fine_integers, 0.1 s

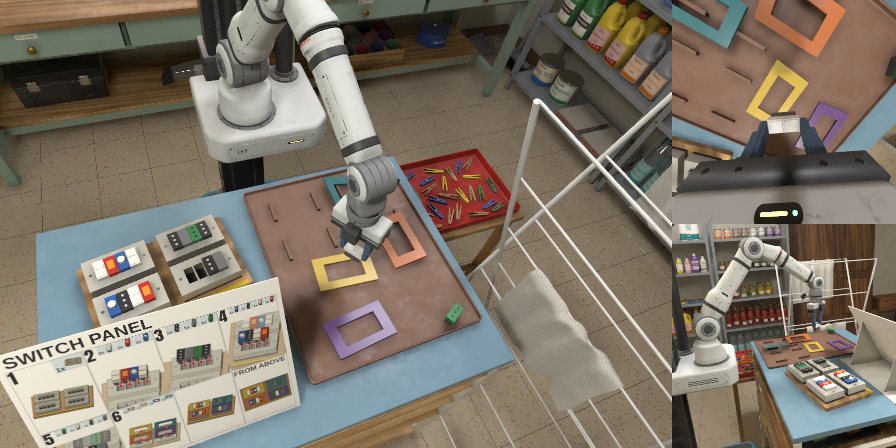R 621 99 990, 0 1 -100, 81 58 1, 44. Base. Camera 1052 -190 1779, -51 28 -81, 35 93 10
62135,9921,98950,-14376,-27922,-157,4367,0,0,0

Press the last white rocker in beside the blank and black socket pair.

60591,4532,98948,-15493,-27361,18,3468,-24,0,0
